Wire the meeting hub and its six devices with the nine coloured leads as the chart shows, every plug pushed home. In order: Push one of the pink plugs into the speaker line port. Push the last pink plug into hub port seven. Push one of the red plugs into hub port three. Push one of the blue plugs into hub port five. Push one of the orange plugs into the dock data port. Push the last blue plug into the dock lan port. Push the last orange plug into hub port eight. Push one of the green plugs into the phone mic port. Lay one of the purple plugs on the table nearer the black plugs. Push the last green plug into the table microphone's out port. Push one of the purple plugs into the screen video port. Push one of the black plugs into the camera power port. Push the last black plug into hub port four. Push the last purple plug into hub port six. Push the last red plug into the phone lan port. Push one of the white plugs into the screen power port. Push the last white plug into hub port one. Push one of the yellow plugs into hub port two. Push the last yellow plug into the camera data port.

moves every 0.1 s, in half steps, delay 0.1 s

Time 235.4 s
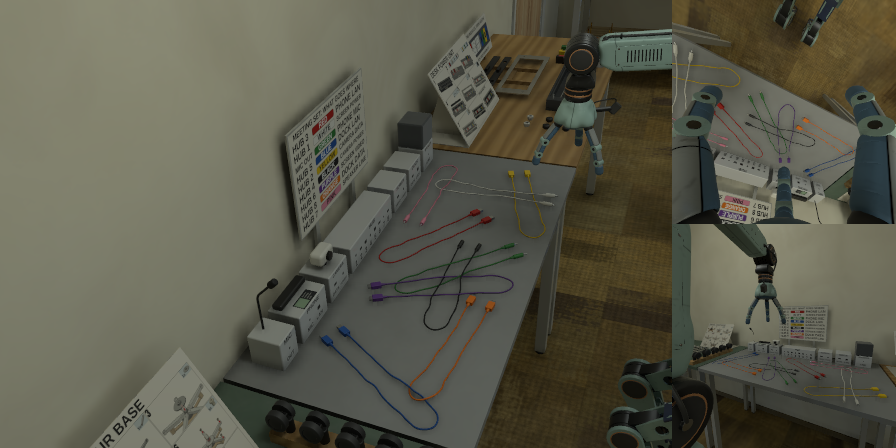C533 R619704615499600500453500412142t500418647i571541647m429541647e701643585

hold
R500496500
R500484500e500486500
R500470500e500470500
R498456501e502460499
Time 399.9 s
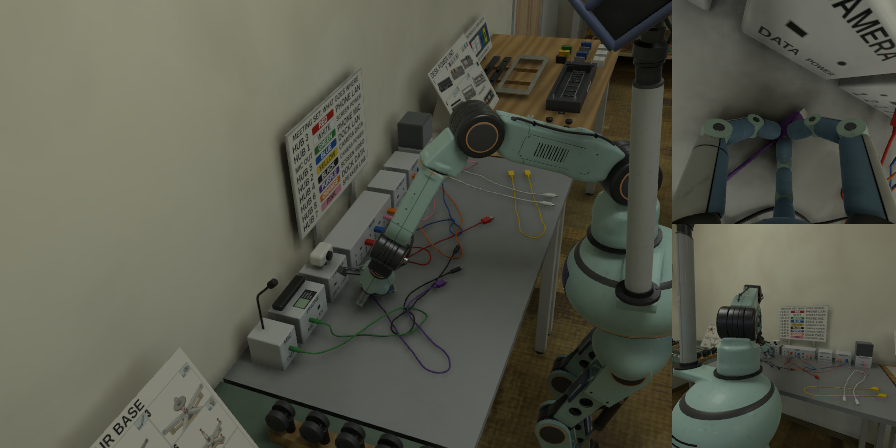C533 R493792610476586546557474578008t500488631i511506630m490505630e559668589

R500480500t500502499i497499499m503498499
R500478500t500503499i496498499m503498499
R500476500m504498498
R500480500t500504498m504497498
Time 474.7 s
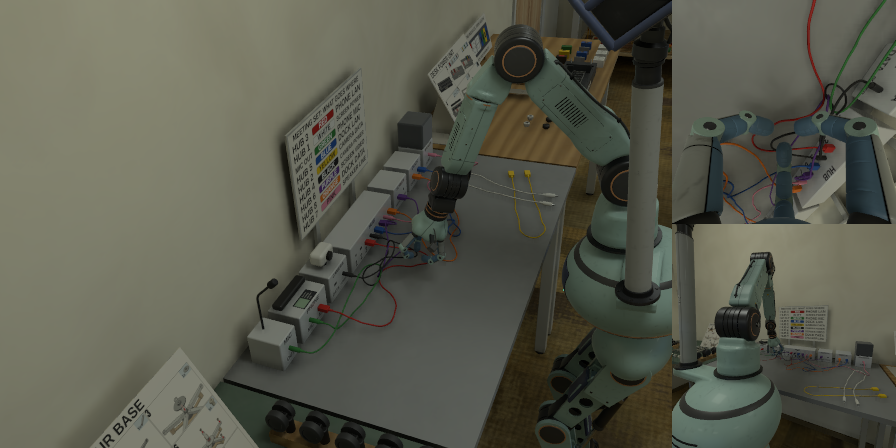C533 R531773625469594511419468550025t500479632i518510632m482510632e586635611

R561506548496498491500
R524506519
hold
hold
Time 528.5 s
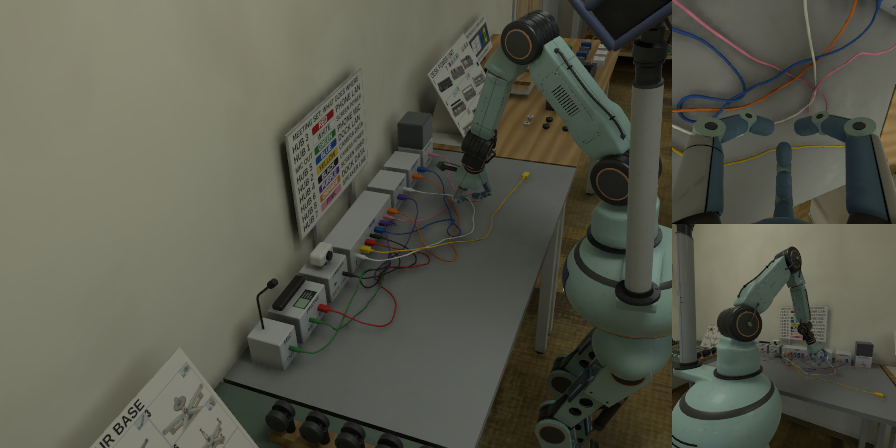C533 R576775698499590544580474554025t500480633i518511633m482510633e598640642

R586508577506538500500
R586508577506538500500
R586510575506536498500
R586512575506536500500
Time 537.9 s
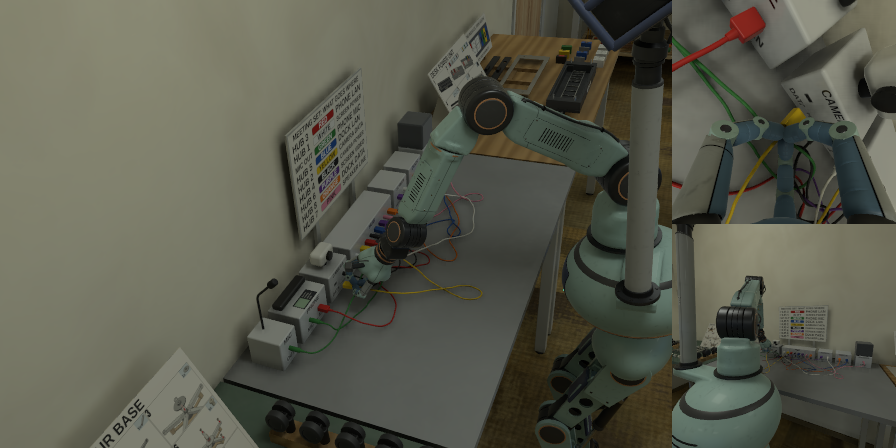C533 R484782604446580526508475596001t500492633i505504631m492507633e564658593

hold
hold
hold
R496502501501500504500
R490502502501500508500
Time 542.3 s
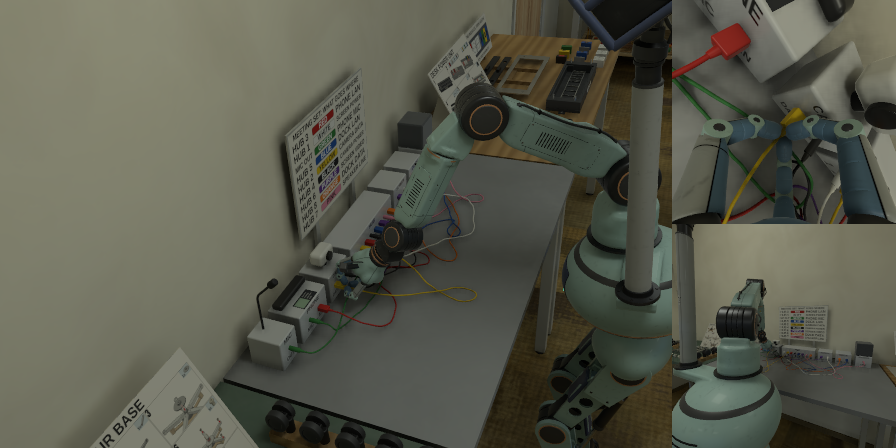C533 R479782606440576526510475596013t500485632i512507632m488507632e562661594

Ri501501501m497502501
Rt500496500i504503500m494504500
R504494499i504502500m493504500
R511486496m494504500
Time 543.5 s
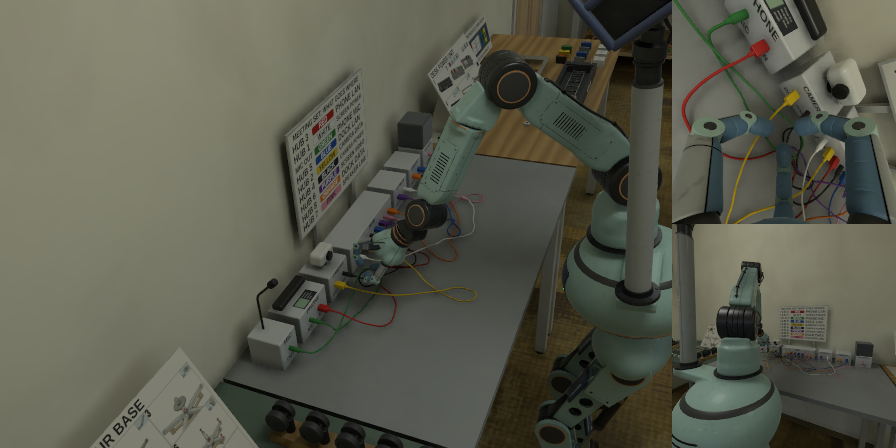C533 R496761598439576522504476597025t500480632i518510633m482510632e581637592

R564424472500492504500
R559428474500494504500
R547440478499494503500
R535456485499494503500
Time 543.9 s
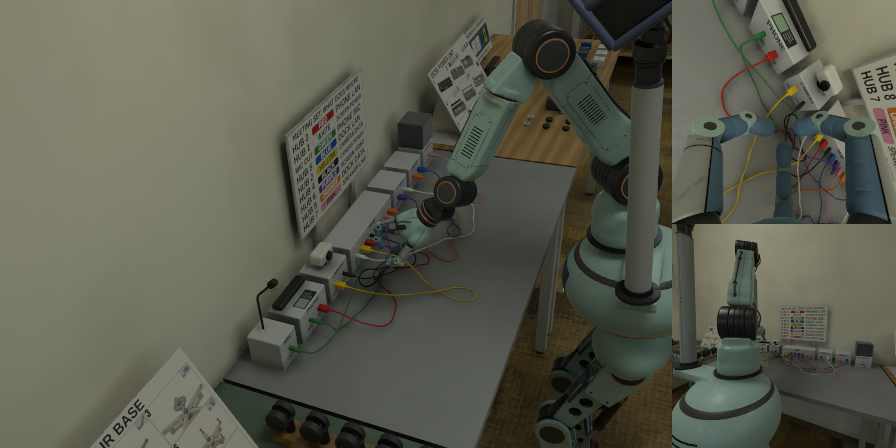C533 R509745592435574518499476597025t500480632i518510633m482510632e598625592

R520474490
R509488495
hold
hold
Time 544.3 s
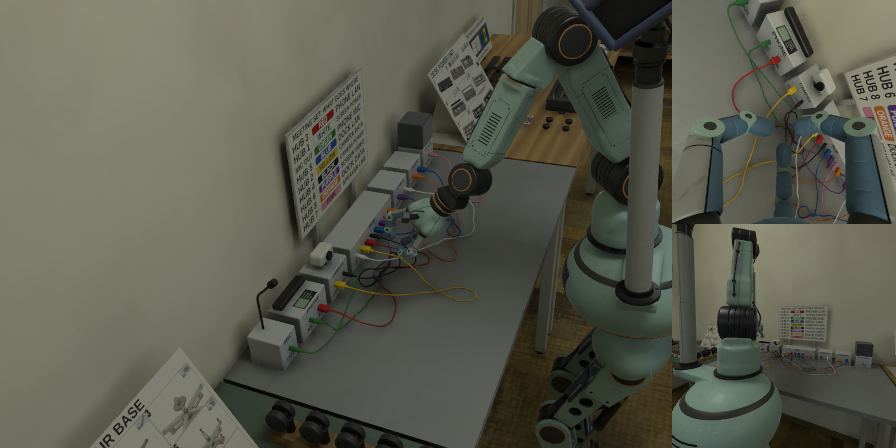C533 R513740590434573516497477597025t500480632i518510633m482510632e602623592

hold
hold
hold
hold
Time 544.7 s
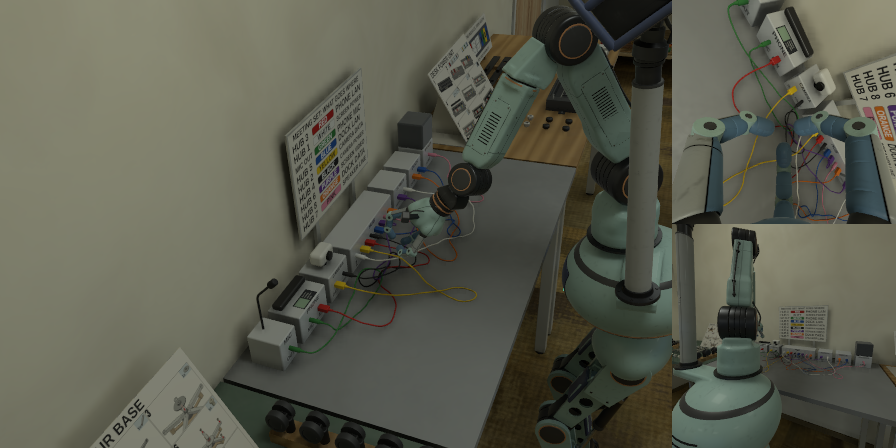C533 R513740590434573516497477597025t500480632i518510633m482510632e602623592

hold
hold
hold
hold
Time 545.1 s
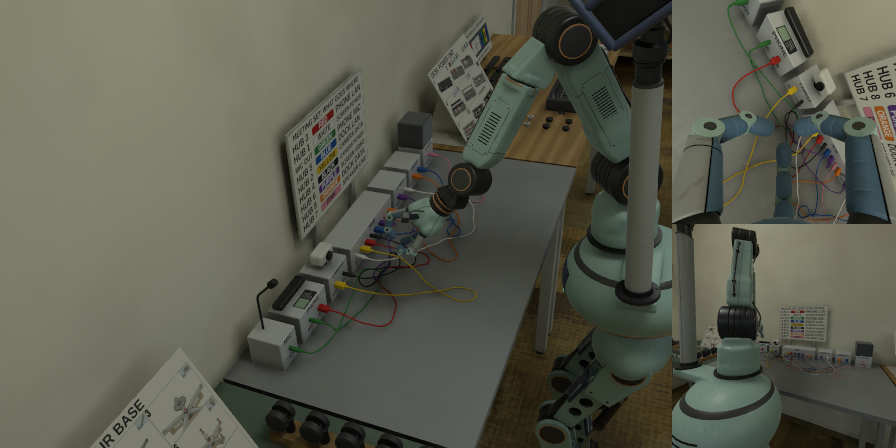C533 R513740590434573516497477597025t500480632i518510633m482510632e602623592

done
